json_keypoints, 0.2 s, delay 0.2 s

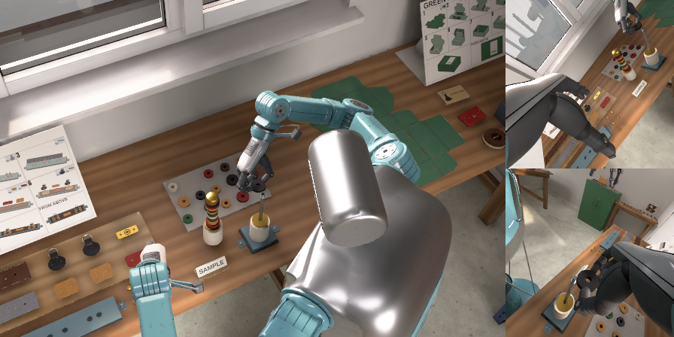R 372 -121 232, -34 12 -93, 33 94 0, 19, tips 17 23 106, 17 70 108, 6 44 66. L 383 272 354, 0 0 -100, -71 70 0, 96, tips 15 12 123, 21 -106 124, 4 -106 125. Base. Camera -52 675 1558, 29 -51 -81, -84 -54 4
{"right": {"points": [412.9, -134.9, 343.6, 365.6, -139.3, 231.7, 378.7, -102.6, 231.5], "thumb": [16.9, 22.7, 106.4], "index": [16.9, 69.6, 108.0], "middle": [6.4, 43.9, 65.7]}, "left": {"points": [382.5, 271.0, 474.4, 341.3, 312.3, 354.5, 423.9, 230.8, 354.3], "thumb": [15.1, 12.0, 123.1], "index": [21.2, -105.7, 124.2], "middle": [4.1, -106.2, 125.3]}, "base": [0.0, 0.0, 0.000]}

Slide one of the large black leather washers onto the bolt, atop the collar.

{"right": {"points": [392.0, -127.4, 331.1, 345.3, -130.3, 219.2, 357.3, -96.5, 219.1], "thumb": [16.4, 23.9, 105.6], "index": [17.4, 64.9, 106.4], "middle": [6.4, 43.8, 65.9]}, "left": {"points": [382.5, 271.0, 474.5, 341.4, 312.2, 354.6, 423.9, 230.7, 354.4]}, "base": [-0.2, -0.2, 0.000]}
